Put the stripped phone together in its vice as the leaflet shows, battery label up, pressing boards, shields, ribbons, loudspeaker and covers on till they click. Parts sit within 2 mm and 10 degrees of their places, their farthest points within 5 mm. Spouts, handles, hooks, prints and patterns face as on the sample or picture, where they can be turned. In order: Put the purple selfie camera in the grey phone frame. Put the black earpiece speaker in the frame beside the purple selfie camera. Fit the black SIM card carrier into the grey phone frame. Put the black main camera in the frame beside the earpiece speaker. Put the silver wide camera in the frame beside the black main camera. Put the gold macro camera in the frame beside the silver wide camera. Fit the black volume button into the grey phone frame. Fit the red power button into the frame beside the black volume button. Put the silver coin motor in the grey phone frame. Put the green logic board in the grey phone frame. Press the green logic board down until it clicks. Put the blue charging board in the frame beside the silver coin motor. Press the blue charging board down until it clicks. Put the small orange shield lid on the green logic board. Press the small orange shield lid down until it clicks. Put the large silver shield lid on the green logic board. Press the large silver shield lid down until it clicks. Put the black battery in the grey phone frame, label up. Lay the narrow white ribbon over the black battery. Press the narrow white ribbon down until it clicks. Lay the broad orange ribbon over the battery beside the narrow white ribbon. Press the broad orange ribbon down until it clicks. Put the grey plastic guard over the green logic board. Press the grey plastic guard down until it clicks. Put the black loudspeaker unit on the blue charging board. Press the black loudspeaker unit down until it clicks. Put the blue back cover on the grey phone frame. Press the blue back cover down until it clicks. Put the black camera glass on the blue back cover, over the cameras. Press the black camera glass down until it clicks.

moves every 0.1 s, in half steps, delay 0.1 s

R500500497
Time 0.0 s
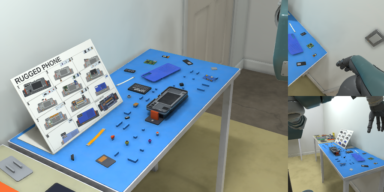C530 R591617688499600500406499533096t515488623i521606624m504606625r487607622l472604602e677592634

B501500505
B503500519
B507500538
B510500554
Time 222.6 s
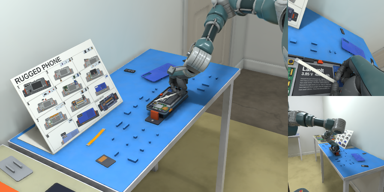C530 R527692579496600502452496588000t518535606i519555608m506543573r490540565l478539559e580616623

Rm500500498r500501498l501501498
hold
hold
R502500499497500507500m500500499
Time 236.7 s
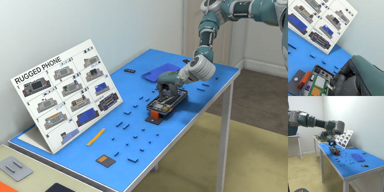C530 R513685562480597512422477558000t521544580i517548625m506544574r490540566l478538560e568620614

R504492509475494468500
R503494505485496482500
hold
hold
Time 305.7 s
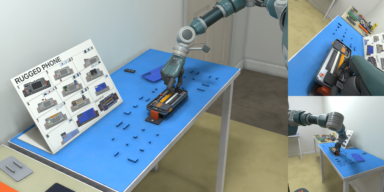C530 R525691584498600498443498418014t517526607i518566608m507545563r490543556l478541551e607608632

Rm500499507r500498506l500498505
Rm500499507r500498504l501498505
R500492497m500500506r500497504l500500502
R502480499497500502500m500500504r500498504l500500502
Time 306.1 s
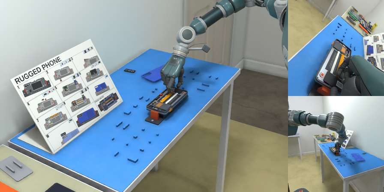C530 R526690584498600498443498418016t517525607i518568608m507543570r490541560l479539556e607608632

R504472502492500506500l500500502
R506472505484500512500l501499503
R506478505479500515500m500500501r500500502l501500502
R505482507479500515500r500501501
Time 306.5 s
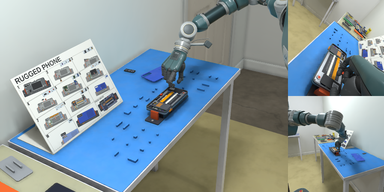C530 R526685584493599490444488418016t517525607i518568608m507543573r490539564l479539558e611606632

R502488503485500510500r500501501l500500501
hold
R500500497498500501500r500500501
hold
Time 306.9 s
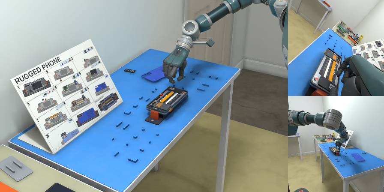C530 R526682585487597482445477420016t517525607i518568608m507543574r490540566l479539559e614605633

hold
Rt504502501i499504502m500500501
Rt525515503i499518509m499499515r500500505l500500501
Rt543534495i501544508m497528545r498510535l500500514
Rt543550481i506561492m497581543r494552553l492523540
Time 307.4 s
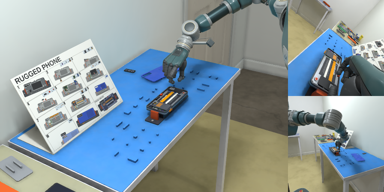C530 R526683585487597481445477420015t526528609i517575612m506542579r490540567l479539560e614605633

Rt521557469i509549483m499601512r493595529l483566536
Rt496548469i508524486m501574485r495586498l479576511
Rt488529481i504509492l489558484
Rt495510492i501500500m500507495l498519488
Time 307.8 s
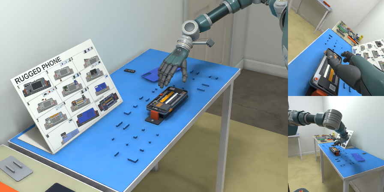C530 R526683585487597481445477420032t568592580i525638603m504641613r483626613l462598603e614605633

R502502499t497493506i494479517m499479513r500494504l501506495
Rt493478514i491446528m499431515r502456517l502481512
Rt481464514i492422520m501404481r505415497l510441510
Rt470457502i498433506m503427453r507417459l516424481
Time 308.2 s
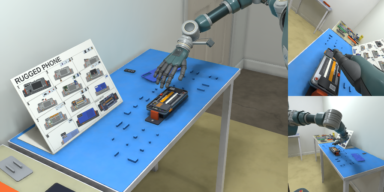C530 R526683585487597481445477420008t557594582i520616619m503617624r483622614l461615593e614605633

Rt472464494m502469456r505453447l513446459
Rt482478494i501485496r502489466l509482463
Rt493492497i500496499m500499494
Rt498497499i500497499r500500497l501500495
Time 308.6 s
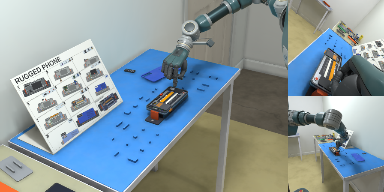C530 R526683585487597481445477420000t526548583i517551625m506544577r490540569l477539565e614605633

R494502502t498498499i500501500
R480504509t498498499i500498500m500500499
R474510511t497499499
R481518508
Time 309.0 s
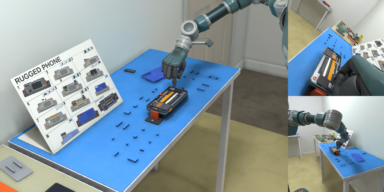C530 R524683586487597481445477420000t523545581i517548624m506544575r490540566l478539560e613606632

R492520503
R498518501
R500512497
R499506496i500502501
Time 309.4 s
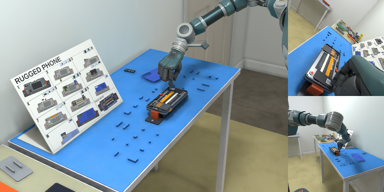C530 R521686587487597481445477420000t521544581i517547624m506544574r490540566l478539560e609608632

hold
R499506496i500501501
hold
R501504494
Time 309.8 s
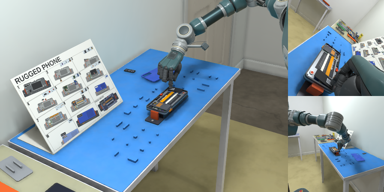C530 R521687587487597481445477420000t521544581i518547624m506544574r490540566l478539560e609608632

R502496496i499503501
R502478496
R500470497
Ri500499500
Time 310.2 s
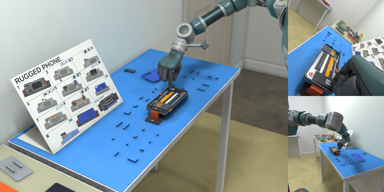C530 R521685587487597481445477420000t521544581i517548625m506544574r490540566l478539560e610607632

R502496499i500499500
hold
hold
R500514500
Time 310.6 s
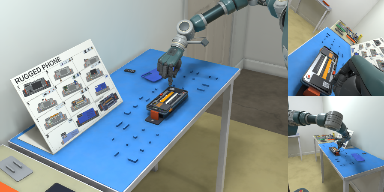C530 R521682587487597481445477420000t521544581i517548624m506544574r490540566l478539560e610607632

R498524501
R498524501
R500516500
hold
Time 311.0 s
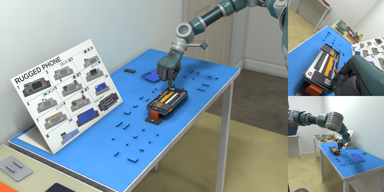C530 R521686587487597481445477420000t521544581i517548625m506544574r490540566l478539560e609608632

R502504499
hold
R503502500
hold
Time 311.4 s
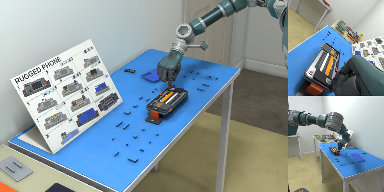C530 R521687587487597481445477420000t521544581i517548625m506544574r490540566l478539560e609608632

hold
hold
R502500499
R502494499
R500482497
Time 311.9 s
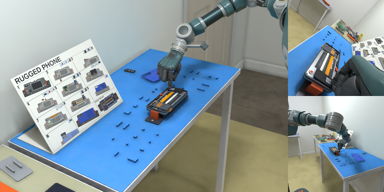C530 R521687588487597481445477420000t521544581i517549625m506544574r490540566l478539560e609608632

R500472497
R500480497
hold
R500500497
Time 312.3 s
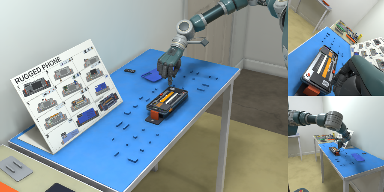C530 R521683588487597482445477420000t521544581i517548625m506544574r490540566l478539560e610607632

hold
R503500498
R517504490
R530510484
R528516485
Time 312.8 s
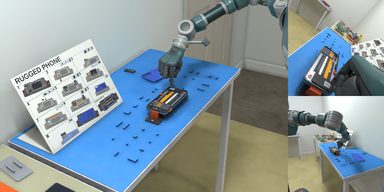C530 R523683586487597481445477420000t521544581i517548625m506544574r490540566l478539560e611606632

R519520489
R510522493
R505522497
R502522499
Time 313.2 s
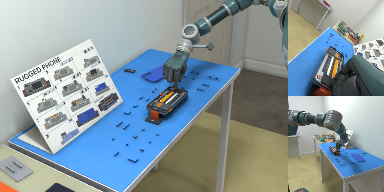C530 R526686585486597481445477420000t521544581i517548624m506544574r490540566l478539560e613606632

R502530499
R503536500
R504538502i500502501
R506538501
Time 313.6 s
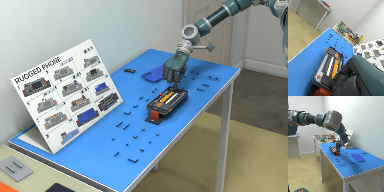C530 R526687584485597480445475420000t521544581i518546624m506544574r490540566l478539560e612607632

Ri499503501
hold
R504534499
R503518500i499504501
R503498500
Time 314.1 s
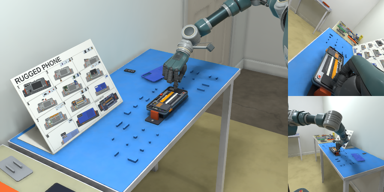C530 R526687585486597480445475420000t521544580i517546624m506544574r490540566l478539560e612607632

R502482499i499504501
R500472497i499504501
R502478496i500502501
hold
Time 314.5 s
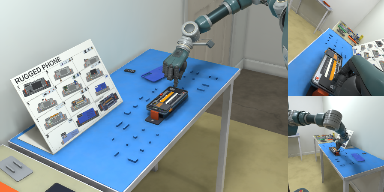C530 R526683585487597481445477420000t521544580i517548624m506544574r490540566l478539560e614605633

Ri500501500
Ri500499500
hold
hold
R499504498
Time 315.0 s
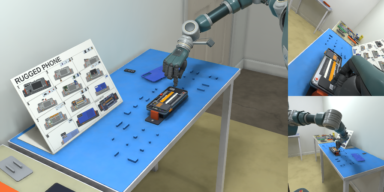C530 R526683585487597481445477420000t521544580i517548625m506544574r490540566l478539560e614605633

hold
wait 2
Rt500500502i500503501m500500501
Rt499498518i499517504m500501512
Rt497481538i501537504m499514535
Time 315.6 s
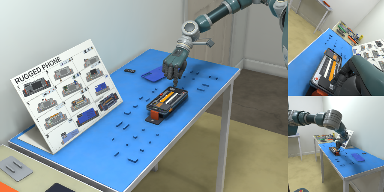C530 R526683585487597481445477420000t521544581i517549625m506544574r490540566l478539560e614605633

Rt496458540i504546500m499537546
Rt496449522i505537496m501557535l501500500
Rt498464505i506522495m502545515
Rt499483498m501527501
